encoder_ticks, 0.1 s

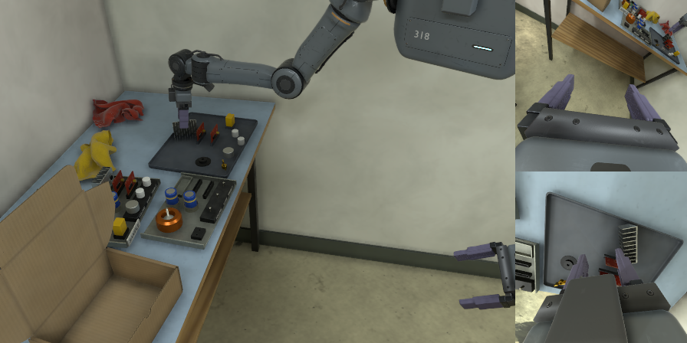R joints 12 26 72 66 6 -88 -40, 223 -789 112, 8 -9 -99, -63 -77 2, 53. L joints 15 70 -58 108 -20 17 -124, 380 208 155, 29 -80 -52, -83 -48 29, 94. Torso joints 598. Base. Camera 1125 301 921, -61 -52 -60, -63 78 -4
2182,2344,2863,2804,2113,1042,1590,53,2220,2846,1393,3275,1825,2246,633,94,598,0,0,2048

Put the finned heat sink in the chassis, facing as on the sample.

2183,2458,2866,2622,2101,1061,1587,53,2221,2845,1393,3275,1825,2246,633,94,599,0,0,2048
